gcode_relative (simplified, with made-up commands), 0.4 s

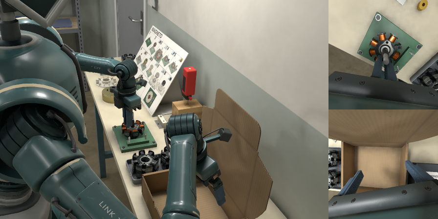R 417 -178 149, 36 10 -93, 26 -97 0, 110. L 338 294 68, 1 0 -100, 32 -95 0, 8. Base. Camera 95 -741 720, 30 82 -49, 94 -33 3

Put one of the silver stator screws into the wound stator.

T2 G91 G1 X0.3 Y0.2 Z-8.9 A0.0 B0.0 C0.0 S0.0
